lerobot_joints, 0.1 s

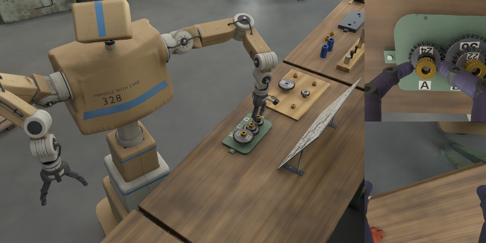R joints -27 142 21 126 -48 25 69, 316 -354 237, 0 0 -100, 0 100 0, 126, tips 0 -74 146, 0 74 147. L joints 31 88 -47 102 -74 -5 -142, 246 546 65, 0 0 -100, 43 -90 0, 29, tips 0 23 145, 0 -23 146. Torso joints 553. Base. Camera 1239 -347 1308, -65 33 -69, 50 86 -6
{"right_j1.pos": -26.6, "right_j2.pos": 142.1, "right_j3.pos": 20.9, "right_j4.pos": 126.1, "right_j5.pos": -48.2, "right_j6.pos": 25.4, "right_j7.pos": 68.5, "right_grip.pos": 100, "right_thumb_x.pos": 0.0, "right_thumb_y.pos": -74.4, "right_thumb_z.pos": 146.1, "right_index_x.pos": 0.0, "right_index_y.pos": 73.7, "right_index_z.pos": 146.7, "left_j1.pos": 31.1, "left_j2.pos": 88.1, "left_j3.pos": -47.4, "left_j4.pos": 102.2, "left_j5.pos": -73.6, "left_j6.pos": -5.2, "left_j7.pos": -142.0, "left_grip.pos": 23, "left_thumb_x.pos": 0.0, "left_thumb_y.pos": 23.4, "left_thumb_z.pos": 145.3, "left_index_x.pos": 0.0, "left_index_y.pos": -22.6, "left_index_z.pos": 146.4, "t1.pos": 552.8, "forward.pos": 0.0, "left.pos": 0.0, "turn_left.pos": 0.0}

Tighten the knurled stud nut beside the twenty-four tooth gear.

{"right_j1.pos": -26.6, "right_j2.pos": 142.1, "right_j3.pos": 20.9, "right_j4.pos": 126.1, "right_j5.pos": -48.2, "right_j6.pos": 25.4, "right_j7.pos": 68.5, "right_grip.pos": 100, "right_thumb_x.pos": 0.0, "right_thumb_y.pos": -74.4, "right_thumb_z.pos": 146.1, "right_index_x.pos": 0.0, "right_index_y.pos": 73.6, "right_index_z.pos": 146.7, "left_j1.pos": 31.2, "left_j2.pos": 88.2, "left_j3.pos": -47.3, "left_j4.pos": 102.4, "left_j5.pos": -73.9, "left_j6.pos": -5.1, "left_j7.pos": -141.9, "left_grip.pos": 29, "left_thumb_x.pos": 0.0, "left_thumb_y.pos": 27.4, "left_thumb_z.pos": 146.3, "left_index_x.pos": 0.0, "left_index_y.pos": -27.6, "left_index_z.pos": 146.4, "t1.pos": 552.8, "forward.pos": 0.0, "left.pos": 0.1, "turn_left.pos": 0.0}
